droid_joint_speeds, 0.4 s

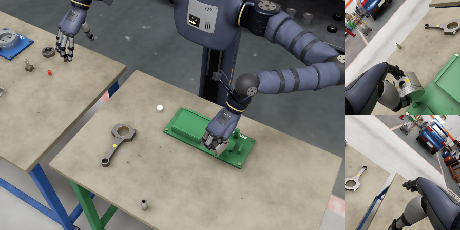R joints 89 55 -57 112 -109 98 -131, 528 -249 288, 0 0 -100, 100 0 0, 96, tips 15 -12 123, 21 106 124, 4 106 125, -13 107 122, -28 104 102. L joints 93 70 -88 115 77 -67 34, 508 284 138, -11 1 -99, -96 25 11, 45, tips 15 -17 124, 23 -77 125, 6 -77 125, -10 -43 56, -22 -42 51. Torso joints 665. Camera 1150 518 1089, -53 -33 -78, -54 84 0

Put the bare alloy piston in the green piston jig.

[0.00, 0.00, 0.00, 0.00, 0.00, 0.00, 0.00, 0.00, 0.000, 0.000, 0.000, 0.000, 0.000, 0.000, 0.000, 0.000, 0.000, 0.000, 0.000, 0.000, 0.000, 0.000, 0.000, -0.09, 0.25, 0.12, -0.04, 0.66, 0.20, -1.39, 0.69, 0.000, 0.000, 0.000, 0.000, 0.000, 0.000, 0.000, 0.000, 0.000, 0.000, 0.000, 0.000, 0.000, 0.000, 0.000, 0.000]
